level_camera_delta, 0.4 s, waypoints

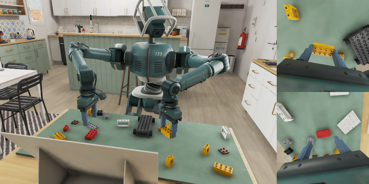R -222 438 766, 0 100 0, -26 0 -97, 73. L 139 467 714, 1 100 -1, -50 1 86, 62. Base. Camera 546, 0 36 93, 100 -1 0

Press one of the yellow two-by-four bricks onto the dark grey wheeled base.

R500499500500499500500 L453483583499442500490 B500500500
